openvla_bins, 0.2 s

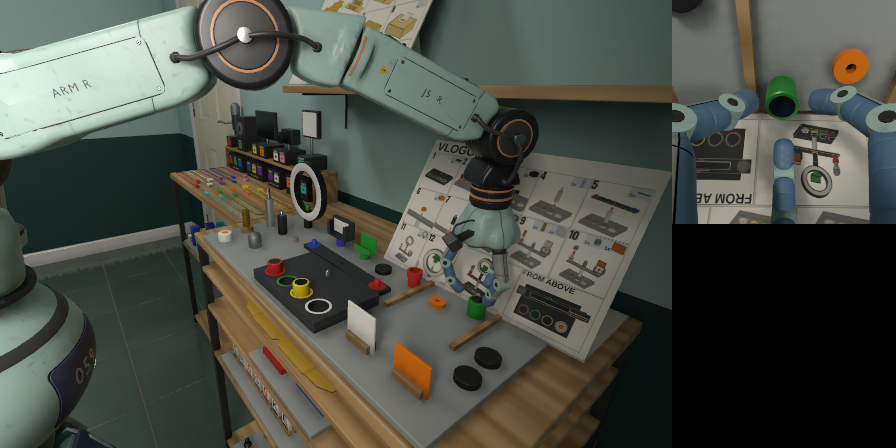R 237 106 597, 5 92 39, -14 -38 91, 44, tips 0 -30 146, 26 15 146, -26 15 146. Base. Camera 1195, 1 -94 -35

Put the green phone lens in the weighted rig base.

129 129 128 128 128 128 79 128 128 128 128 128 128 128 128 128 128 128 128
